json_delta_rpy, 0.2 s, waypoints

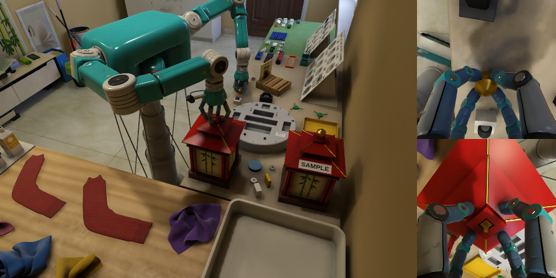R 471 -75 268, 0 0 -100, -33 95 -1, 47, tips 0 -30 123, 30 0 123, 0 31 123, -30 0 123. L 228 471 29, 0 0 -100, 34 94 0, 22, tips 0 16 124, 18 0 124, 0 -19 123, -18 0 123. Base. Camera 967 -697 872, -49 57 -66, 78 63 -2

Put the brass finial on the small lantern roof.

{"right": {"position": {"x": -0.2, "y": -2.3, "z": 23.0}, "grip": 0.35, "thumb": {"thumb_x": 0.0, "thumb_y": 1.7, "thumb_z": 0.0}, "index": {"index_x": -4.6, "index_y": 0.0, "index_z": -1.0}, "middle": {"middle_x": 0.0, "middle_y": -4.6, "middle_z": -1.0}, "ring": {"ring_x": 5.1, "ring_y": 0.0, "ring_z": -1.0}}, "left": {"position": {"x": 5.7, "y": -4.6, "z": 21.1}, "rotation": {"roll": 0.3, "pitch": -0.4, "yaw": 0.0}, "grip": 0.06, "thumb": {"thumb_x": 0.0, "thumb_y": -14.7, "thumb_z": -7.0}, "index": {"index_x": -20.3, "index_y": 0.0, "index_z": -11.0}, "middle": {"middle_x": 0.0, "middle_y": 20.3, "middle_z": -10.1}, "ring": {"ring_x": 17.7, "ring_y": 0.0, "ring_z": -8.8}}, "base": {"forward": -0.3, "left": 0.0, "turn_left": 0.0}}
